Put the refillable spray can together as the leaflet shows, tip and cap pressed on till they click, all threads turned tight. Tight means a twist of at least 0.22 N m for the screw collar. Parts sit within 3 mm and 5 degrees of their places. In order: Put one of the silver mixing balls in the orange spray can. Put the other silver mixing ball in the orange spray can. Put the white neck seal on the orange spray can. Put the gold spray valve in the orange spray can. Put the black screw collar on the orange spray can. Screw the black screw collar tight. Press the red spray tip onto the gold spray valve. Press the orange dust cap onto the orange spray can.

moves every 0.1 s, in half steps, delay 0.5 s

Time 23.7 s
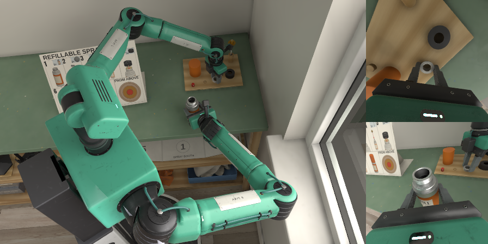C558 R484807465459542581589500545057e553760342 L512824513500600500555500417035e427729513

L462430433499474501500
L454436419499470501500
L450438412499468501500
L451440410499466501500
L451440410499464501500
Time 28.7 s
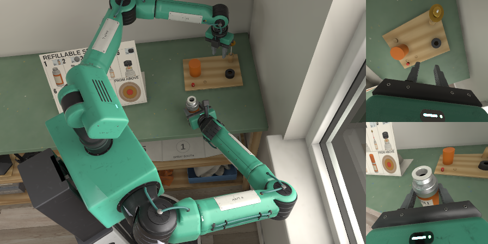C558 R484807465459542581589500545057e553760342 L517784518500600499586500450038e424711513

L521496530
L507498510
hold
hold
hold
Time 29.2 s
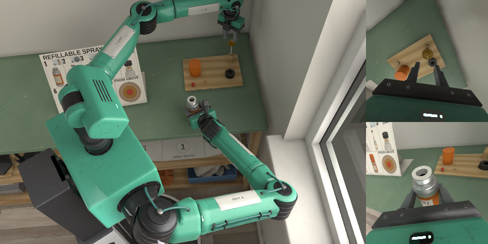C558 R484807465459542581589500545057e553761342 L531783541500600499581500442038e443717506

hold
hold
L500496494
hold
L497496494
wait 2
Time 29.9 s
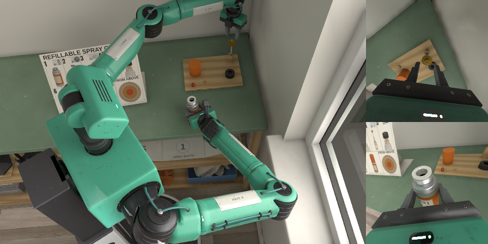C558 R484807465459542581589500545057e553761342 L532783544500600500581500441038e448719503

L497516497
L496536496500502500500
L496544496
L496536496
L497522497
